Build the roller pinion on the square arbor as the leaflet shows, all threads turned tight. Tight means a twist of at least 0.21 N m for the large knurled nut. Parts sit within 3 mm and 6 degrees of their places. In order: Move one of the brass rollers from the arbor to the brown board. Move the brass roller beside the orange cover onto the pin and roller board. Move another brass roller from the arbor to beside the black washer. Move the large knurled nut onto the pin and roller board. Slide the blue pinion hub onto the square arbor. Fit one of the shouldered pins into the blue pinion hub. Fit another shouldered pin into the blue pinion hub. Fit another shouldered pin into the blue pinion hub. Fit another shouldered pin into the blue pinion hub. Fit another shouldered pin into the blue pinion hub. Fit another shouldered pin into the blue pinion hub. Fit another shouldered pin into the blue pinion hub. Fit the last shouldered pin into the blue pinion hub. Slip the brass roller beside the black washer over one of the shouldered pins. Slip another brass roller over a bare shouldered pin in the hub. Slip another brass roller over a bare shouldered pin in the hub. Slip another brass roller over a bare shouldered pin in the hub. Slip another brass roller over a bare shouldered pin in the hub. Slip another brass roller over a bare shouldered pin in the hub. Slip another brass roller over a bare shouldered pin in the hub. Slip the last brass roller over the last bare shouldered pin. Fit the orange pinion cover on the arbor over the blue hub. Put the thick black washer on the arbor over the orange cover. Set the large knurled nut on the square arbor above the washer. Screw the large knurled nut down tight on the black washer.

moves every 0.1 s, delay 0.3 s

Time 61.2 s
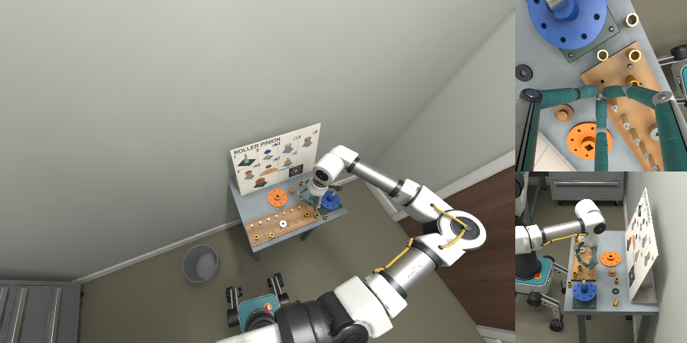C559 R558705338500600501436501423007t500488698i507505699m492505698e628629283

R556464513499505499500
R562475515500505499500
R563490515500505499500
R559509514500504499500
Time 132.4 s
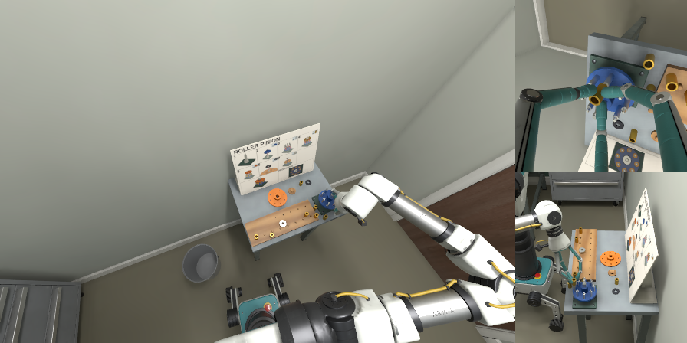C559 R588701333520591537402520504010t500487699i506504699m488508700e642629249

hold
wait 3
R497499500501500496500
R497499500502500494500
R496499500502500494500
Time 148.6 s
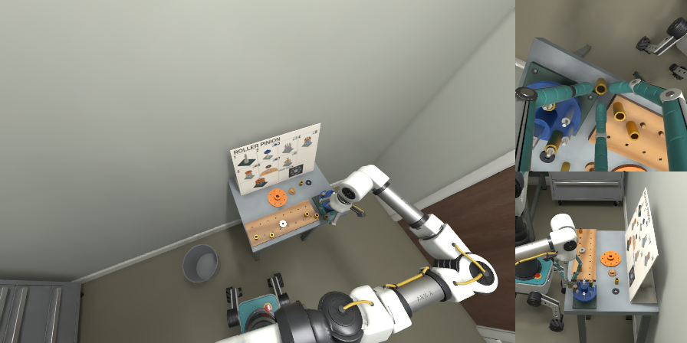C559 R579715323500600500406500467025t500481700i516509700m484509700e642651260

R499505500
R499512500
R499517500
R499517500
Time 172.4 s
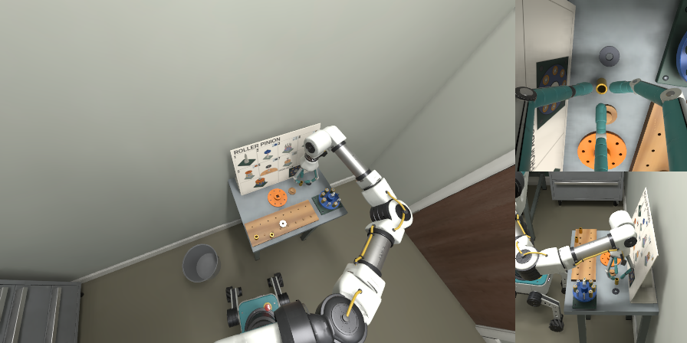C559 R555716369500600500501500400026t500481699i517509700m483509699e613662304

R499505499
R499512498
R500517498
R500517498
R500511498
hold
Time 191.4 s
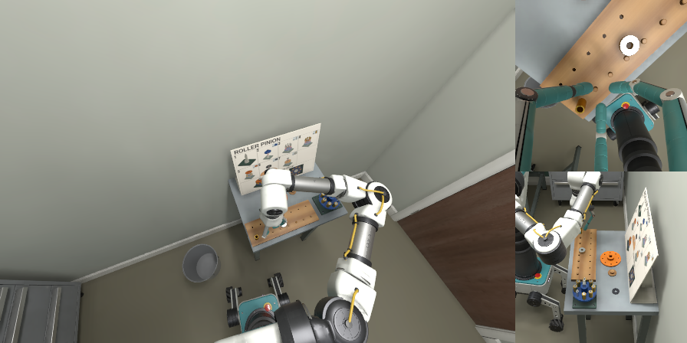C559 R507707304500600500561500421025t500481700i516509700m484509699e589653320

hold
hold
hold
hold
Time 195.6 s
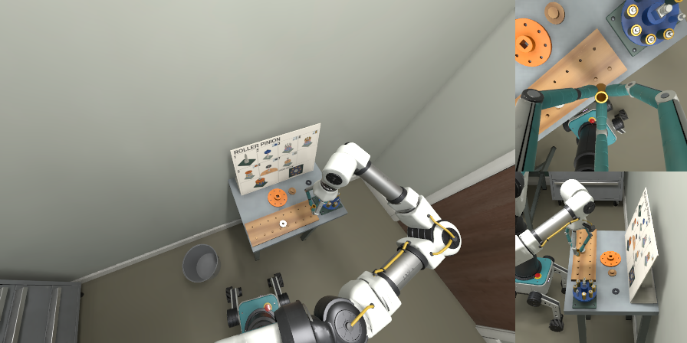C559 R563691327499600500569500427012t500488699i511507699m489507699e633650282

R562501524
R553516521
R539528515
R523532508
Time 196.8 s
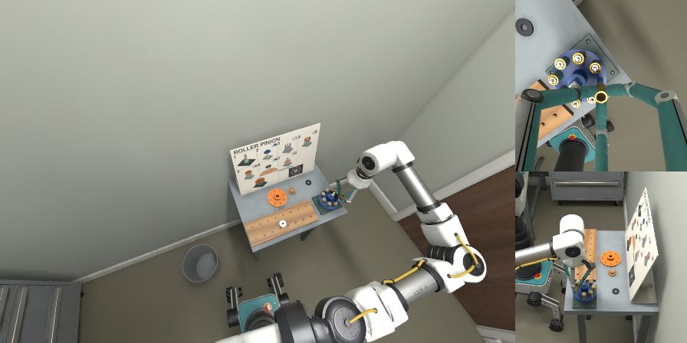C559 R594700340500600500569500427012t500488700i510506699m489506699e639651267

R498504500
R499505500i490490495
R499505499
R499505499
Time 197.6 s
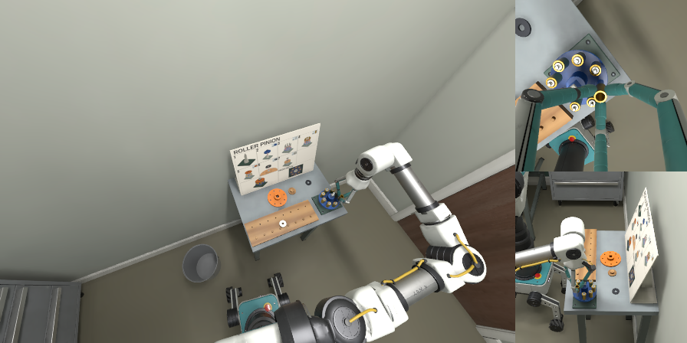C559 R594703341500600500569500427012t500487700i511505699m489506699e639652267

R499506499
R499506499
R499506499
R499506498
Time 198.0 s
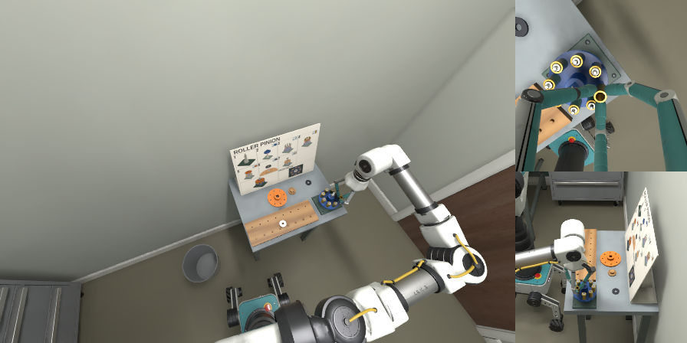C559 R594705341500600500568500427012t500487700i511505699m489506699e640652266

R499506499
R499506499
R499506499
R499505499
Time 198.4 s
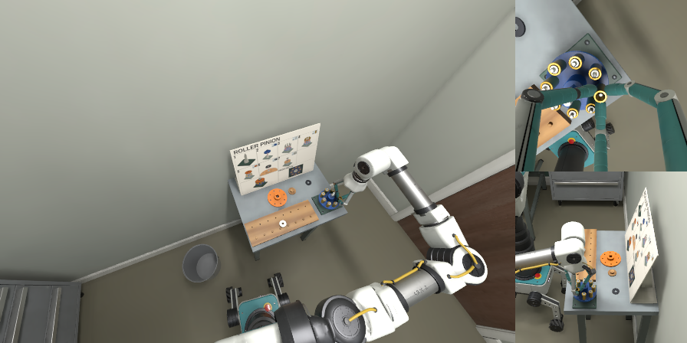C559 R594708341500600500568500427012t500487700i511505699m489506699e640652266

hold
hold
hold
hold
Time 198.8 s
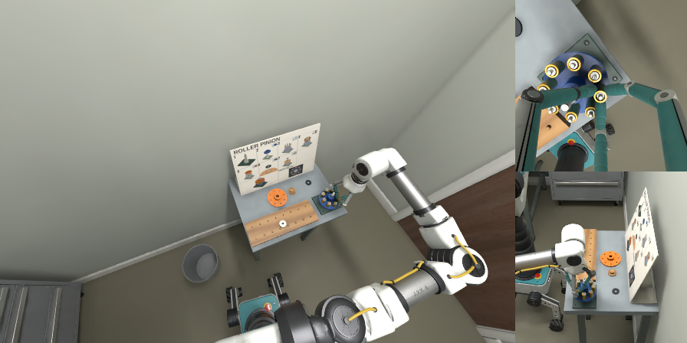C559 R594710341500600500568500427012t500487700i511505699m489506699e640652266

Rt500507497i494495497m507495497
R499497499t500501500i499499500m501499500
Rt500499500i501500500m499500500
R499495499t500499500i501501500m499501500
R499488499t500498500i502501500m498501500
R499478499t500498500i502501500m498501500
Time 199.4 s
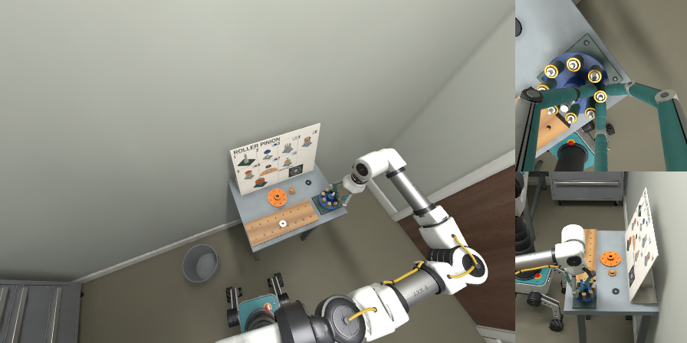C559 R594710341500600500568500427014t500486700i512506699m488506699e640652266

R497463499t500495500i504502500m496502500
R493452499i503502500m497502500
R480449501i502502500e491493524
R466456503e486492531
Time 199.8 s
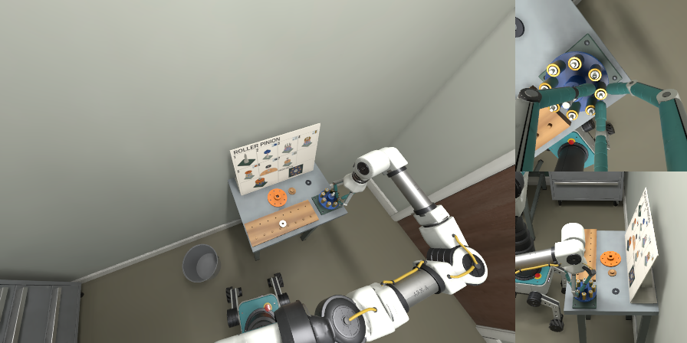C559 R594706341500600500568500427019t500484700i514507699m486508699e639652267

R451475506
R441494507499499500500
R437510507
R435518507500499500500
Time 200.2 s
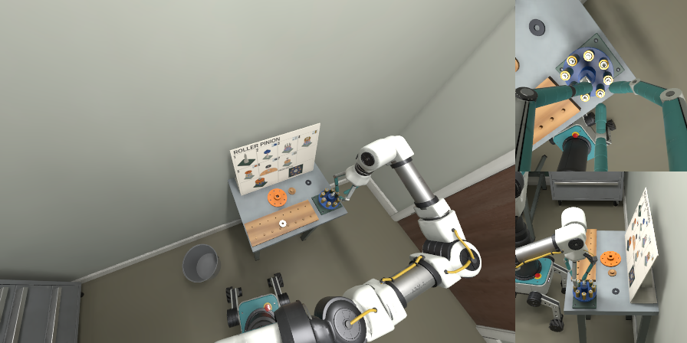C559 R587692342500600500568501427026t500480700i517509700m483509699e635650276

R436521508
R436522508
R436522508e470505537
R436522507500499501500e468505536
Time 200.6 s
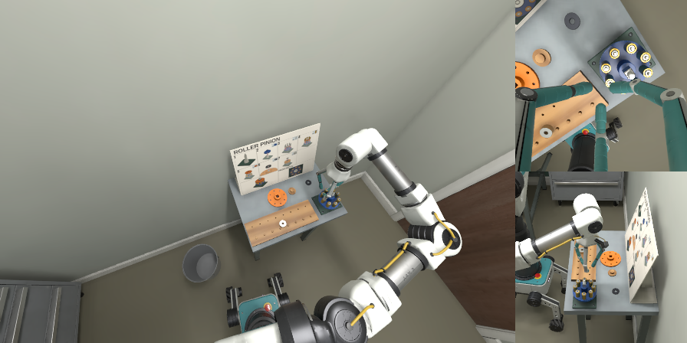C559 R568694344500600500569500428026t500480700i517509700m483509699e628651288

R436522507
R437522507
R439523507
R444522506
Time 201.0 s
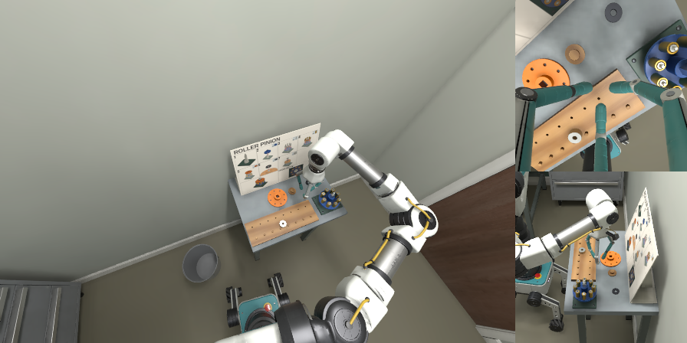C559 R548702347500600500570500428026t500480700i517509700m483509699e617652301

R457521505
R471519502
R485512501
R493506500
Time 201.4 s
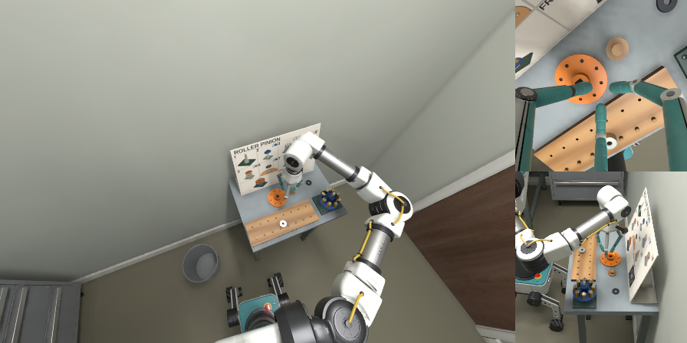C559 R529709350500600499570500428026t500480700i517509700m483509699e605655311

hold
hold
hold
hold
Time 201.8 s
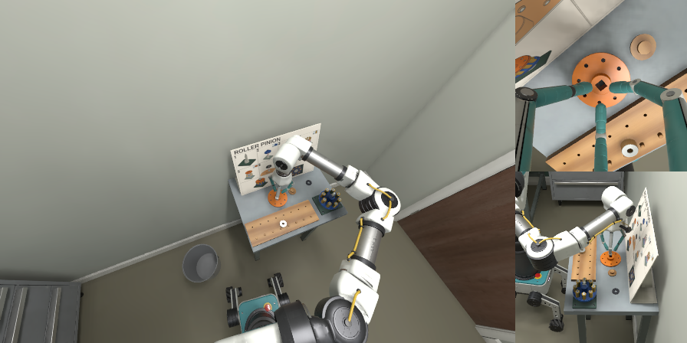C559 R524714350500600500570500428026t500480700i517509700m483509699e603656312

R500504498t500495499i505503500m495503500
R500509498t500490499i509505500m491506500
R501513498t500492500
R500514498
R500515498
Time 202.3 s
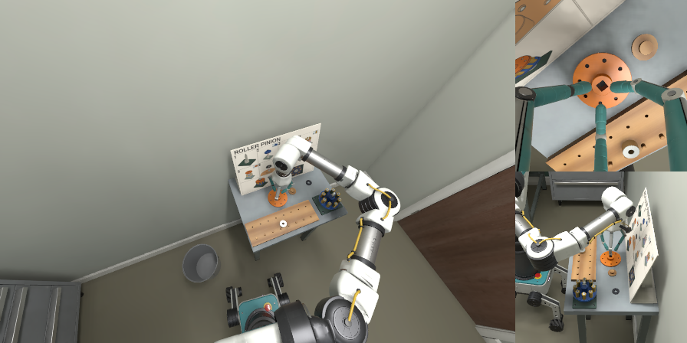C559 R524715350499600500570500428037t500475699i521512700m479512699e603657312

R499516498
R500516499
R499514499
R499509499
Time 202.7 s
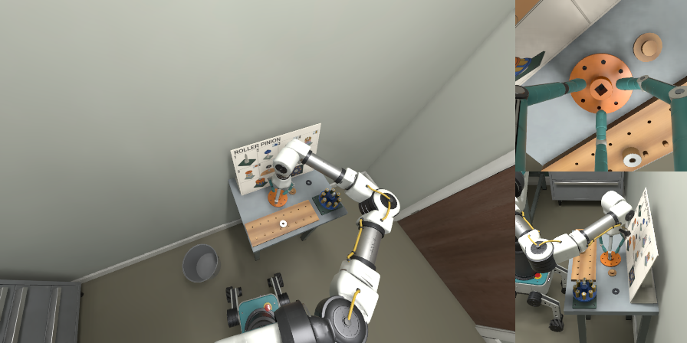C559 R524720350499600500570500428046t500471700i525514700m474515699e604659312

hold
hold
hold
hold
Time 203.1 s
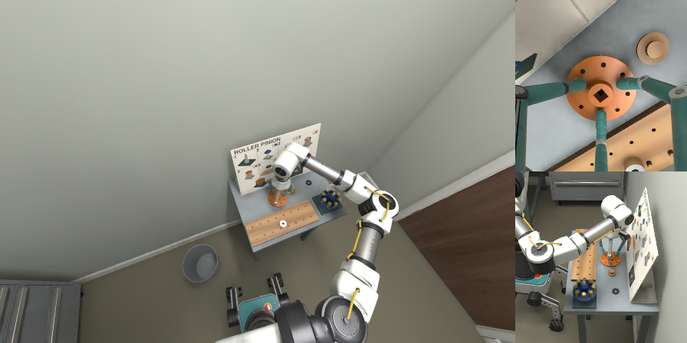C559 R524724350499600500570500428046t500471700i525514700m474515699e604661311

Rt500505500i495498500m504497500
hold
Rt500505500i496497500m504497500
Rt500505500i496497500m504498500
Rt500505500i496497500m504498500
Rt500501500i495498500m504498500
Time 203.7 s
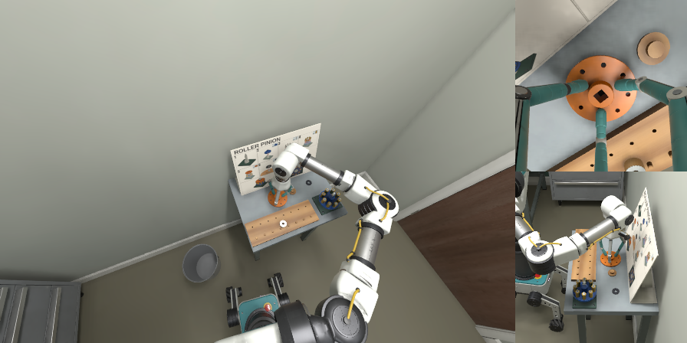C559 R524724350499600500570500428037t500475700i521513700m478512699e604661311

Ri499500500m504498500
Rt500504499i496498499m503498499
Rt500512497i488493496m510494497
Rt500515496i484491494m514492495
R500493499t500513496m514492495
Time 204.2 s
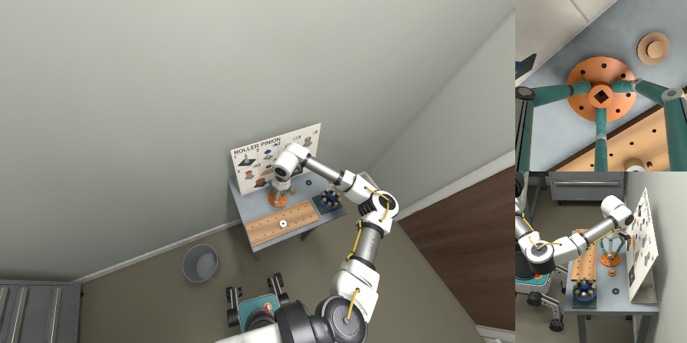C559 R524724350499600500570500428029t500479700i518510700m482510700e604661311

R501483499i485491494m515491494
R508470498
R521459496t500511497e515482490
R536455495t500512496i484490494m516490494
R550458494500501499500t500514495i482489493m518489493
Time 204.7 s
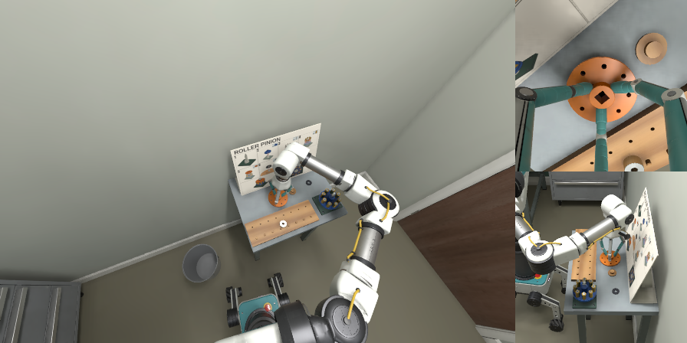C559 R525721350499600500570500428027t500481699i517510699m482510699e604659311

R558463492t500515495i480488492m520488492
R562468492500502499500t500516495i479488492m521487492
R564470492
R565471492500502500500
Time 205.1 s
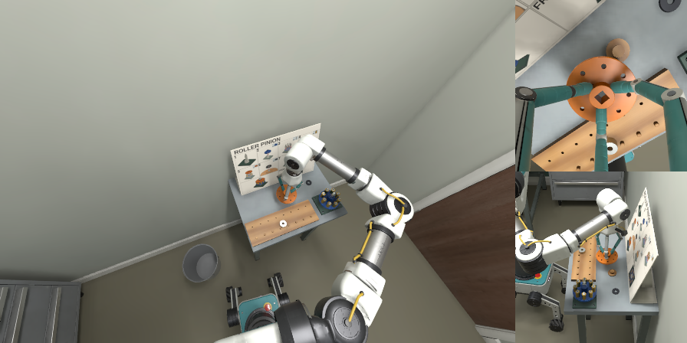C559 R538708349500600500569500428027t500481699i517510699m483511699e614654305

R565471491
R565471492
R564474491500501499500
R563478492
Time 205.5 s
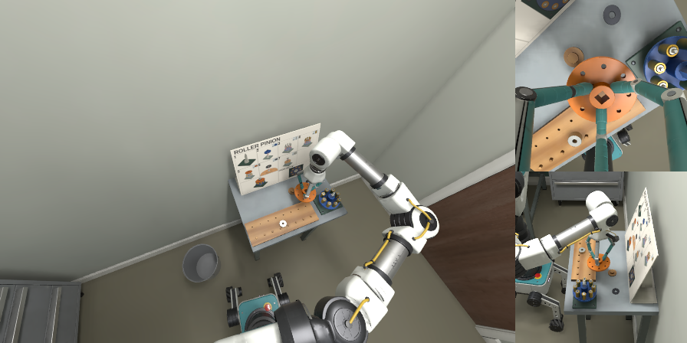C559 R559699347499600500568501427027t500481699i517510699m483511699e625652292

R553487493500501499500
R539499494
R523506496
hold
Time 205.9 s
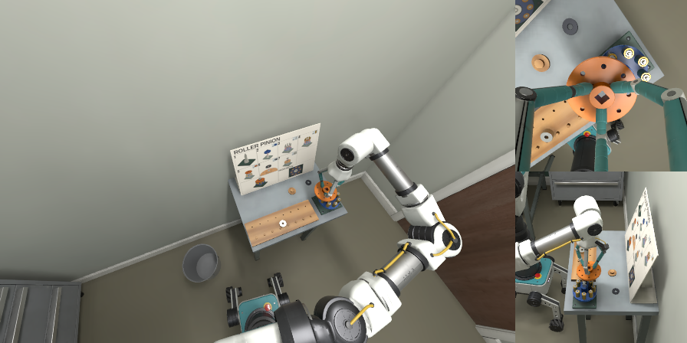C559 R579692345499600500567501426027t500481699i517510699m483511699e633650280

hold
hold
Rt500515495i478489491m521487491
hold
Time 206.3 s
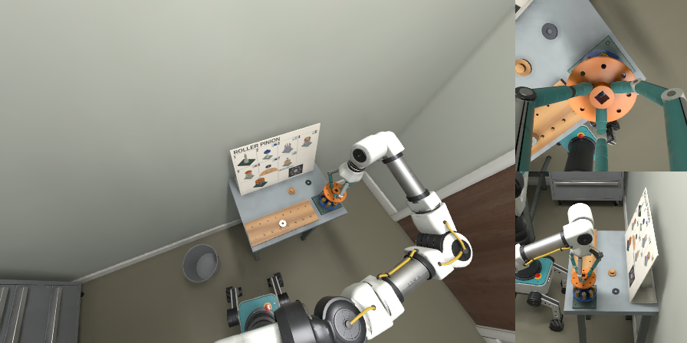C559 R585694344500600500567500426027t500481699i517510699m483511699e635651276

R499499499500501500500
R498504500
R498510500500502500500
R498514500500503500500
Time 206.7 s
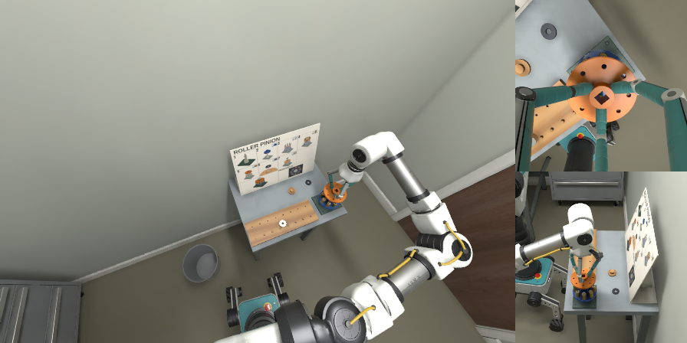C559 R585694344500600500567500426027t500481699i517510699m482510699e635651276

R499513500
R499509499500502500500
hold
hold
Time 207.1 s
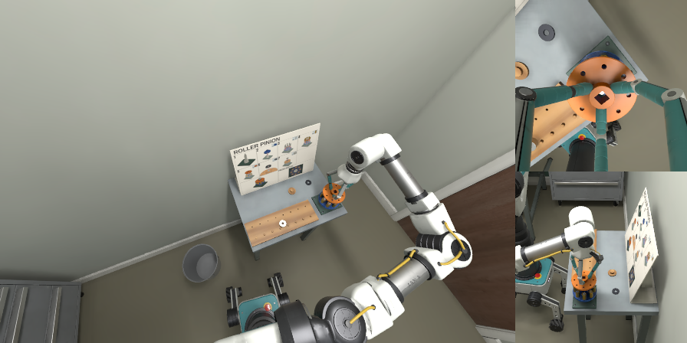C559 R585698345500600500565500424027t500481699i517510699m482510699e635652276

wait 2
R499499499
R499501499
R499504499
R499505499
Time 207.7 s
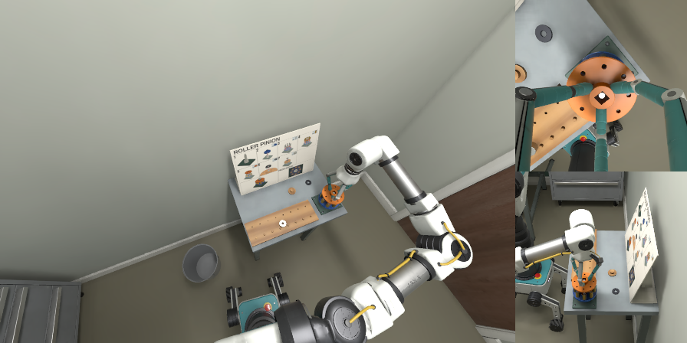C559 R585700345500600500564500423027t500481699i517510699m482510699e635652276

R499506498
R499506499
R499506499
R499506499
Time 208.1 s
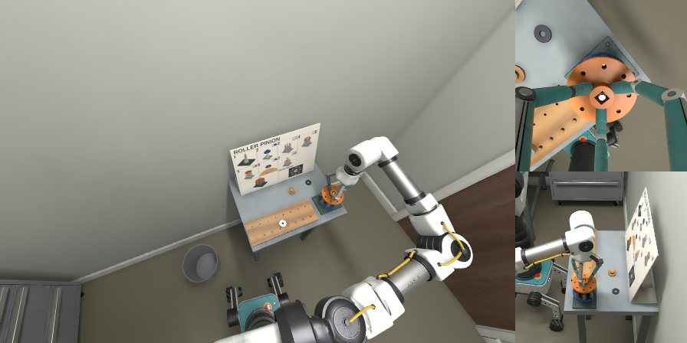C559 R585702345500600500564500423027t500481699i517510699m482510699e636652275

R499505498
R499505498t500514496i479489492m522488491
R499503499
R499501499
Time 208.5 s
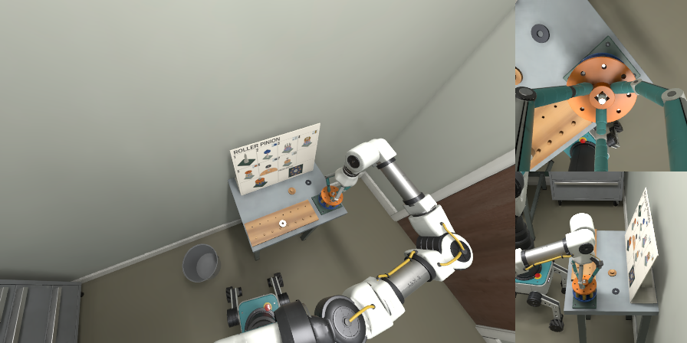C559 R585705345500600500564500424027t500481699i517510699m482510699e636653275

hold
hold
Rt500508498i488494496m512493496
Rt500501500i499499500m501499500
R499499499t500499500i501500500m499500500
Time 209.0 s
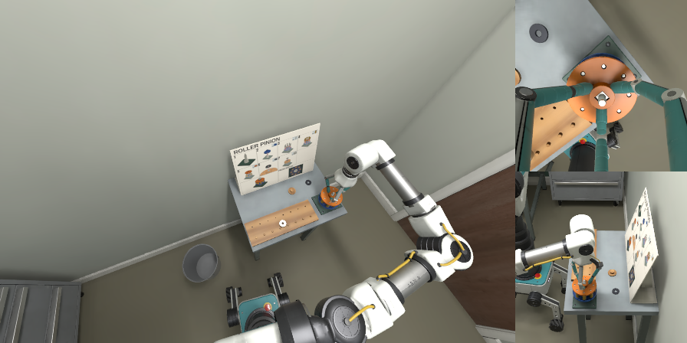C559 R585705345500600500564500423030t500480699i518511699m481511699e636653275

R499498499t500498500i501501500m499501500
R499495499t500498500i501501500m499501500
R499491499t500498500i502501500m498501500
Rt500493500i506503500m494503500
hold
Rt500495500
Rm499500500
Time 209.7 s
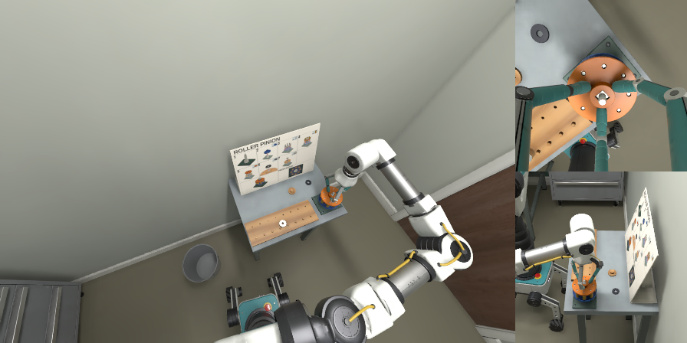C559 R585704345500600500564500423037t500476699i521513699m478513699e636653275

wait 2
Rt500496501i503502501m497502501
Rt500480504i517510504m483510504
Rt500462504i537521504m463521504
Rt500448500i548528499m452527499
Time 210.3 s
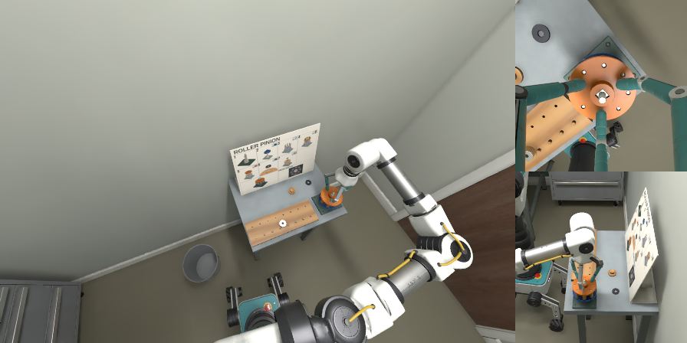C559 R585703345500600500564500423047t500470699i526515700m474515700e636652275

Rt500460497i539522496m461522496
Rt500475496
Ri507504498m493504498
hold
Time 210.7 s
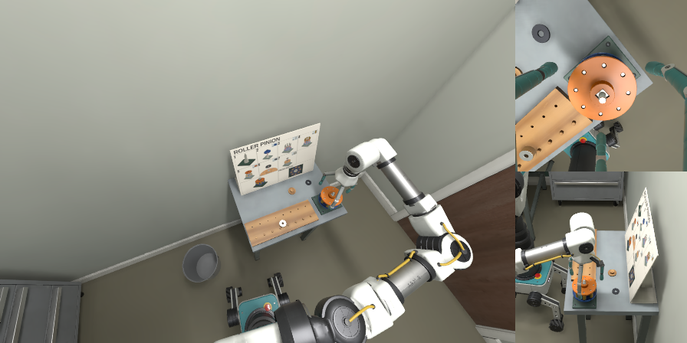C559 R585703345500600500564500423163t500414702i576544702m423544702e636652275

hold
R493493502500505500500t500505500i495497500m505498500
R487488507500510500500t500511500i490495500m510495500
R481485515500517500500t500511500i490495500m510495500e489496521
R479486522500521500500t500511499i491495499m509495499
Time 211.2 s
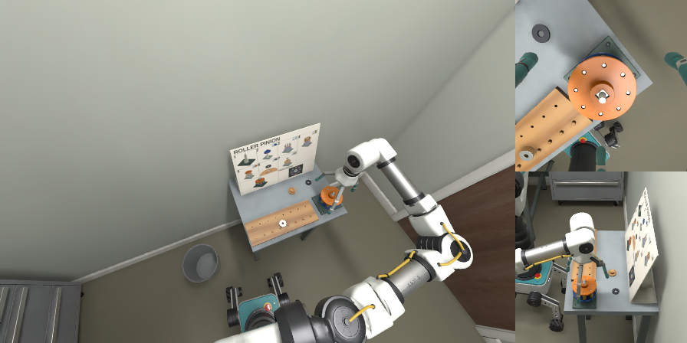C559 R585703345500600500564500423175t500404700i583548700m417548700e636652275

R479488527500525499500t500511500i491494500m509494500
R479489529501527499500t500511500i491494500m509494500
R479491530501529499500t500512500i490494500m510494500
R480493531501530500500t500511500i490494500m510494500
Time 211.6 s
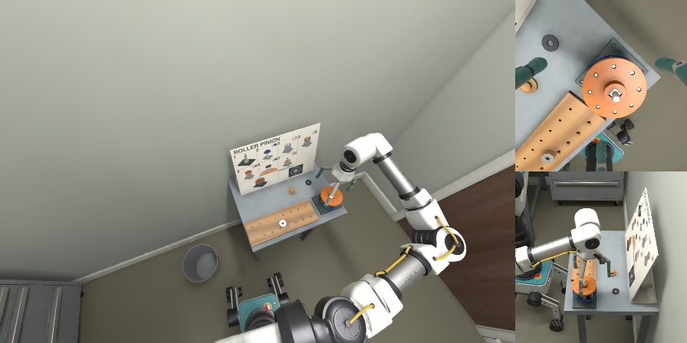C559 R580700350500600500549500413147t500420699i569540700m431541700e631651284

R480497531500531500500t500512500i490494500m510494500
R481502530500532500500t500512500i490494500m510494500
R482509528501533500500t500512500i490494500m510494500
R484516525501533500500t500512500i490494500m510494500
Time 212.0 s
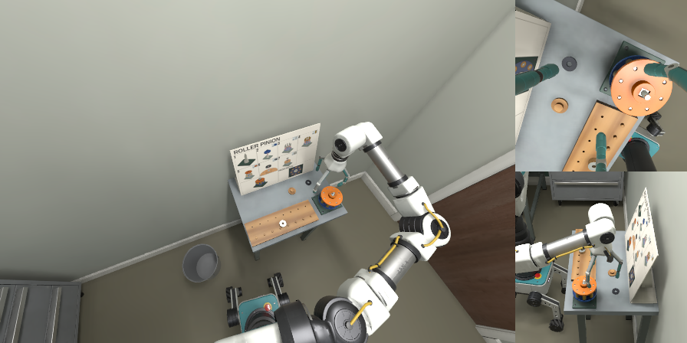C559 R573697360500600500519500402117t500436700i556532700m443533700e624650294

R487524519501532500500t500512499i490494500m510494500
R490530514501531500500t500512488i490494493m510494494
R494534508501530500500t500512477i489494483m511494483
R496535504501529500500t500512472i490494473m510494474
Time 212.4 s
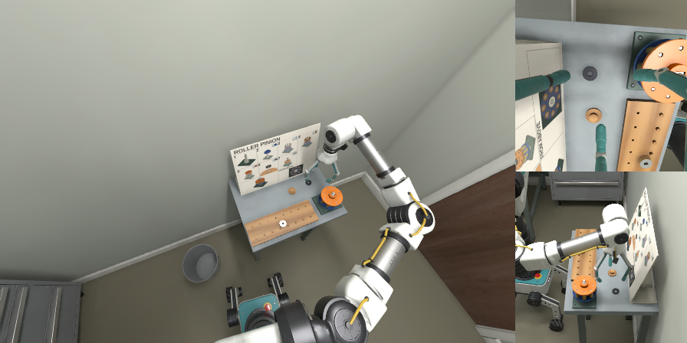C559 R568701369500600499483499402086t500452700i544525700m456525700e618652300

R498536500500527500500t500505488i493496483m507496483
R499536499500524500500t500503499i496498498m504498498e502510498
R500533499500519500500t500501496i500500495m500500495
R500529499500514500500t500500499i500500499m500500499
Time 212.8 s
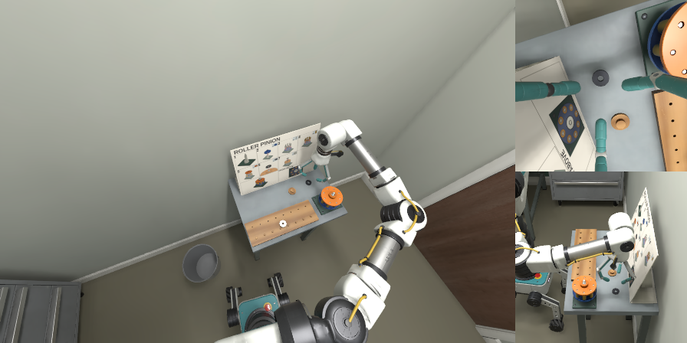C559 R566712372500600500451500413050t500470672i528516676m472516677e617656301

R499519498t500503499i495498497m505498497
Rt500500498i500500496m500500495
R499502499501501500500t500500499i500500499m500500499
Rt500503498i497498499m503498499
